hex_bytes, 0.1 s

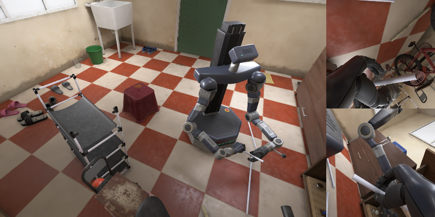R 640 1099 731, 77 64 2, 52 -64 56, 7, tips 15 36 124, 24 57 125, 6 58 125, -10 42 56, -22 42 51. L 679 1063 656, -91 -32 -26, 27 -94 20, 54, tips 15 -13 125, 24 -81 126, 6 -82 125, -10 -41 66, -21 -39 60. Base. Camera 1392, 1 67 74, 100 -1 0

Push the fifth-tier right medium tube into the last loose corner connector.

7E983C7DC7FF8458AFFFF800800800800800800800800800800800800800800800800800800800800800707800800800800800800800800800800800800800800800800800800
